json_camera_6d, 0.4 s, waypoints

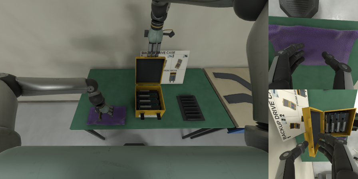R 111 -231 605, 0 52 86, -1 86 -52, 26, tips 0 -23 145, 23 21 146, 0 21 147, -23 21 147. L -211 177 726, -1 57 82, -100 -2 0, 49, tips 0 34 145, 23 -33 147, 0 -33 147, -23 -33 147. Base. Head 0 55. Camera 1554, 0 -57 -82
{"right": {"position": [0.111, -0.231, 0.605], "rotation": [1.000, 0.005, -0.008, -0.009, 0.857, -0.515], "gripper": 0.026, "thumb": [0.000, -0.023, 0.145], "index": [0.023, 0.021, 0.146], "middle": [0.000, 0.021, 0.147], "ring": [-0.023, 0.021, 0.147]}, "left": {"position": [-0.211, 0.177, 0.726], "rotation": [-0.015, 0.821, -0.571, -1.000, -0.017, 0.002], "gripper": 0.049, "thumb": [0.000, 0.034, 0.145], "index": [0.023, -0.033, 0.147], "middle": [0.000, -0.033, 0.147], "ring": [-0.023, -0.033, 0.147]}, "base": [0.000, 0.000, 0.000], "head": [0.001, 0.960]}

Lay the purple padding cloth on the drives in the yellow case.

{"right": {"position": [0.111, -0.231, 0.606], "rotation": [1.000, 0.005, -0.008, -0.009, 0.857, -0.515], "gripper": 0.026, "thumb": [0.000, -0.023, 0.145], "index": [0.023, 0.021, 0.146], "middle": [0.000, 0.020, 0.147], "ring": [-0.023, 0.020, 0.147]}, "left": {"position": [-0.211, 0.195, 0.765], "rotation": [-0.002, 0.821, -0.571, -1.000, -0.006, -0.005], "gripper": 0.050, "thumb": [0.000, 0.034, 0.145], "index": [0.023, -0.033, 0.146], "middle": [0.000, -0.033, 0.146], "ring": [-0.023, -0.033, 0.147]}, "base": [0.000, 0.000, 0.000], "head": [0.000, 0.960]}
